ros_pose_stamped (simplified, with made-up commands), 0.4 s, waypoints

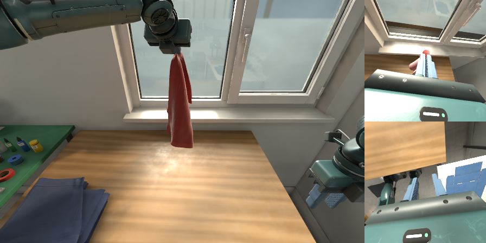R 319 -331 1041, -1 -1 -100, 0 -100 1, 36. L 650 19 1317, 83 -17 -54, -19 -98 1, 3. Base. Head 0 34. Camera 118 0 1411, 82 0 -57, 0 -100 0
right_pose: {position: {x: 0.3192, y: -0.3314, z: 1.0414}, orientation: {x: 1.000, y: -0.002, z: -0.003, w: 0.004}}
right_gripper: {position: 0.0355}
left_pose: {position: {x: 0.6505, y: 0.0194, z: 1.3172}, orientation: {x: 0.873, y: -0.084, z: 0.477, w: 0.049}}
left_gripper: {position: 0.0031}
base: {forward: 0.0000, left: 0.0000, turn_left: 0.000}
head: {pan: 0.002, tilt: 0.601}

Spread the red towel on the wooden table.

right_pose: {position: {x: 0.3194, y: -0.3311, z: 1.0411}, orientation: {x: 1.000, y: -0.002, z: -0.003, w: 0.004}}
left_pose: {position: {x: 0.6504, y: 0.0196, z: 1.3173}, orientation: {x: 0.873, y: -0.085, z: 0.478, w: 0.050}}
left_gripper: {position: 0.0000}
base: {forward: 0.0000, left: -0.0365, turn_left: 0.000}
